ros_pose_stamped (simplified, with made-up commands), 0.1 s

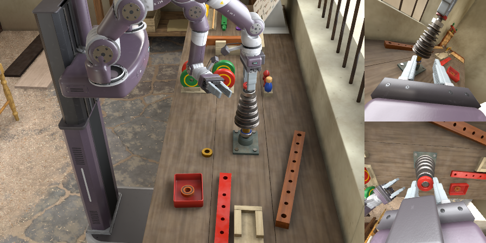R 533 -71 1082, 0 0 -100, 24 -97 0, 40. L 443 53 953, 58 -82 -5, -77 -56 30, 42. Base. Camera 447 -1319 1869, -10 79 -61, 99 9 -5
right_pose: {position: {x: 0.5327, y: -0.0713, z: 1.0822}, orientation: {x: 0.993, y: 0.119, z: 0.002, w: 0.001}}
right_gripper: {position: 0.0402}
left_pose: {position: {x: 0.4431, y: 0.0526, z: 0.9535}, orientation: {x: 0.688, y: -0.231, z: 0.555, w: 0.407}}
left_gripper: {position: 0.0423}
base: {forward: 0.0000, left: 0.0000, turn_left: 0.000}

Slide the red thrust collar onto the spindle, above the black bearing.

right_pose: {position: {x: 0.5327, y: -0.0714, z: 1.0711}, orientation: {x: 0.993, y: 0.119, z: 0.002, w: 0.001}}
right_gripper: {position: 0.0302}
left_pose: {position: {x: 0.4431, y: 0.0527, z: 0.9534}, orientation: {x: 0.688, y: -0.231, z: 0.555, w: 0.407}}
base: {forward: -0.0001, left: -0.0001, turn_left: 0.000}
